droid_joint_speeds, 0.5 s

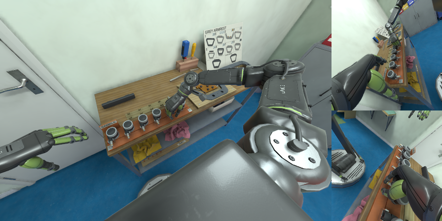R joints 87 70 -108 106 122 -55 -71, 367 -257 43, -5 0 -100, 0 100 0, 5, tips 15 32 124, 18 61 125, 6 43 74, -10 40 66, -22 39 59. L joints 56 84 -54 134 114 -44 -31, 331 170 198, 10 -29 -95, -33 89 -31, 96, tips 15 12 123, 21 -106 124, 4 -106 125, -13 -107 122, -28 -104 102. Torso joints 411. Base. Head -30 52. Camera 79 -37 554, 54 -31 -79, -50 -87 0

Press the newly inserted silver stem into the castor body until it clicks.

[0.09, 0.17, -0.10, 0.25, -0.09, 0.05, 0.09, 0.94, 0.000, 0.000, 0.000, -0.006, 0.000, 0.000, 0.000, 0.000, 0.000, 0.000, 0.000, 0.000, 0.000, 0.000, 0.000, 0.00, 0.03, 0.00, 0.02, 0.01, 0.01, 0.00, 0.00, 0.000, 0.000, 0.000, 0.000, 0.000, 0.000, 0.000, 0.000, 0.000, 0.000, 0.000, 0.000, 0.000, 0.000, 0.000, -0.001, 0.002, 0.000, 0.005, 0.00, 0.00]
